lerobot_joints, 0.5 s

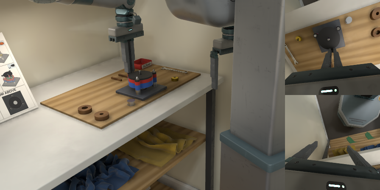R joints 5 38 -22 121 39 -106 36, 415 -317 31, 0 0 -100, 0 100 0, 128. L joints 74 11 -98 78 77 -76 83, 625 -7 91, -1 0 -100, -24 97 0, 9. Torso joints 806. Base. Camera -481 467 486, 83 -39 -39, -45 -89 -7
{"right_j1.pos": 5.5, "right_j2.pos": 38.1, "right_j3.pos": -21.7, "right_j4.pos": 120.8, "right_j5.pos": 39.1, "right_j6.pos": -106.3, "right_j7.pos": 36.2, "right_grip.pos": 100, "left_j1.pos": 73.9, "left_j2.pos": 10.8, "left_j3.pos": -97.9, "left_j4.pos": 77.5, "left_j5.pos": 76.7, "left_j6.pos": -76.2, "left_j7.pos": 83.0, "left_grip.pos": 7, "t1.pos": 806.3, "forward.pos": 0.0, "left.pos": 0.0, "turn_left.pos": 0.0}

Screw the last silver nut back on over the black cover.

{"right_j1.pos": 5.5, "right_j2.pos": 38.1, "right_j3.pos": -21.7, "right_j4.pos": 120.8, "right_j5.pos": 39.2, "right_j6.pos": -106.3, "right_j7.pos": 36.2, "right_grip.pos": 100, "left_j1.pos": 76.7, "left_j2.pos": 10.2, "left_j3.pos": -102.6, "left_j4.pos": 77.5, "left_j5.pos": 79.9, "left_j6.pos": -72.9, "left_j7.pos": 10.8, "left_grip.pos": 5, "t1.pos": 806.1, "forward.pos": 0.0, "left.pos": -0.1, "turn_left.pos": 0.0}
